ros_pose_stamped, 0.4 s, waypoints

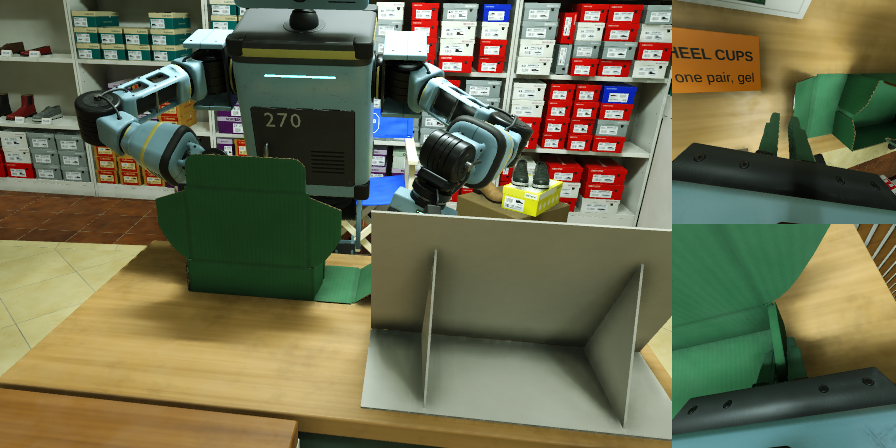R 558 -127 27, 66 -2 -75, -2 -100 1, 10. L 555 256 72, -3 -30 -95, -21 -93 30, 14. Base. Camera 1448 228 494, -92 -10 -37, -11 99 2
right_pose: {position: {x: 0.5578, y: -0.1266, z: 0.0268}, orientation: {x: 0.936, y: -0.007, z: 0.353, w: 0.006}}
right_gripper: {position: 0.0096}
left_pose: {position: {x: 0.5551, y: 0.2561, z: 0.0720}, orientation: {x: 0.982, y: -0.108, z: 0.001, w: 0.155}}
left_gripper: {position: 0.0139}
base: {forward: 0.0000, left: 0.0000, turn_left: 0.000}

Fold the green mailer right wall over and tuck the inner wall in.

right_pose: {position: {x: 0.5586, y: -0.1258, z: 0.0135}, orientation: {x: 0.933, y: -0.005, z: 0.361, w: 0.007}}
right_gripper: {position: 0.0080}
left_pose: {position: {x: 0.5654, y: 0.2685, z: 0.0267}, orientation: {x: 0.978, y: -0.009, z: 0.001, w: 0.207}}
base: {forward: 0.0000, left: 0.0001, turn_left: 0.000}
